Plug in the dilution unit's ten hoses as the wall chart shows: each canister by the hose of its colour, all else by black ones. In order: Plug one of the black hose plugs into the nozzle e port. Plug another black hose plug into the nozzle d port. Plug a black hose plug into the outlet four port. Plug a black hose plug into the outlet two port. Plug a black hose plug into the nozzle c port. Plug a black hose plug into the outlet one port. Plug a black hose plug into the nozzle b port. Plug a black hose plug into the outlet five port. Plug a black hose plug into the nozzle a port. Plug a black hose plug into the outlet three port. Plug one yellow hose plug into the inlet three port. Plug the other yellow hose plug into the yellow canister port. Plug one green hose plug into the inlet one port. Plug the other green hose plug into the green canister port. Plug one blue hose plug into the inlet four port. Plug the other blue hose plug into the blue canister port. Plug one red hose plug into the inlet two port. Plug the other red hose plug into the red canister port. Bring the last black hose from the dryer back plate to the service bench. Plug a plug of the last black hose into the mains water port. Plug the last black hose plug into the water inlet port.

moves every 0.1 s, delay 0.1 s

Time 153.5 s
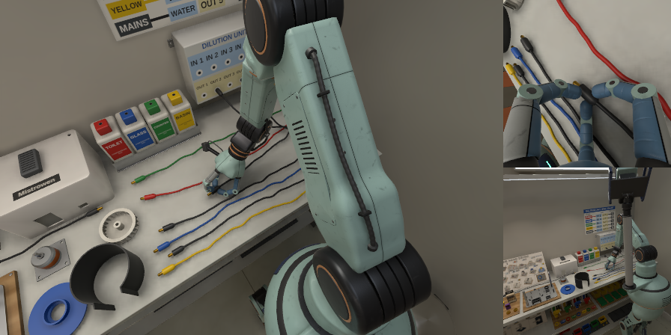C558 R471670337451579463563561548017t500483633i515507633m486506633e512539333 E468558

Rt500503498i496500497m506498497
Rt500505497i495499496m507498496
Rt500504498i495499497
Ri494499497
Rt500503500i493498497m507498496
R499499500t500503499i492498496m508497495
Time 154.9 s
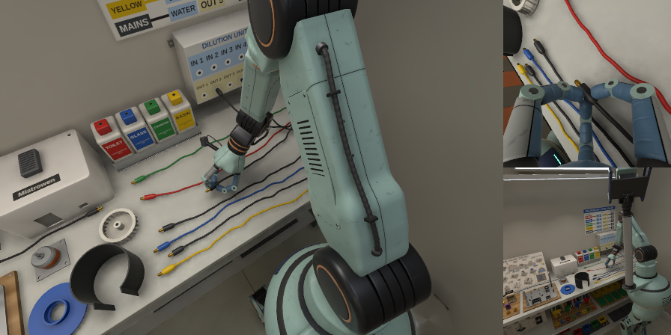C558 R471661337451579463563561548012t500487630i514506632m487505632e515532327 E468558

hold
hold
Rt500501500m512497492
Ri488496492
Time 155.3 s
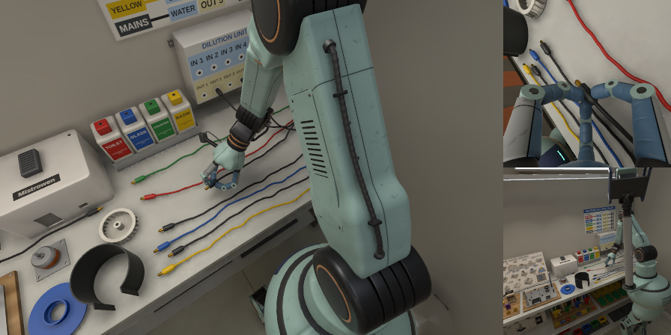C558 R471660337451579463563561548012t500487631i514506632m487505632e515531327 E468558

hold
R500499500m513497492
R500490503504504496500
R500478507510510491500i488497492
R500473511513514490500
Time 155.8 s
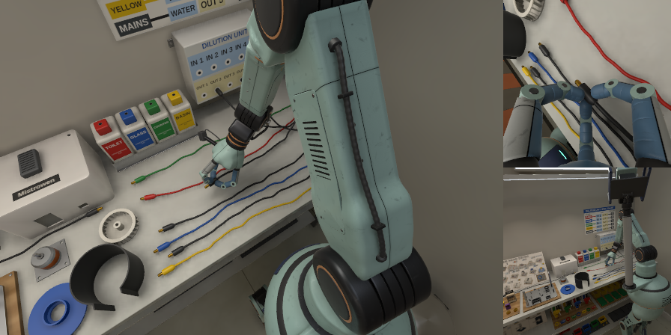C558 R471657338453582469567557547012t500487631i514506632m487505632e515529324 E468558

R500475516514515491500
R500478521514516493500
R500479522513517494500m513498491
R500480522513517496500
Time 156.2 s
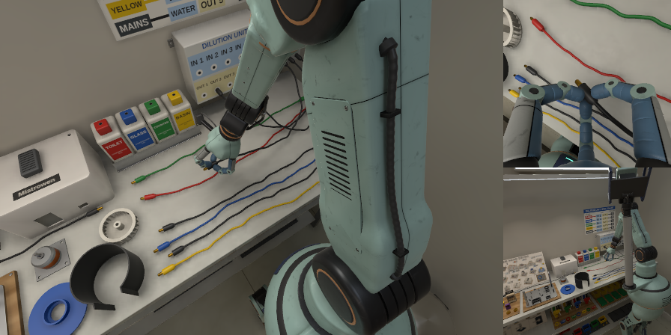C558 R471646347459591498584538539012t500487630i514506632m488505632e518516309 E468558

R499481523513518497500t500500501
R500482524512519499500
R500484525512519500500
R500486527512519501500
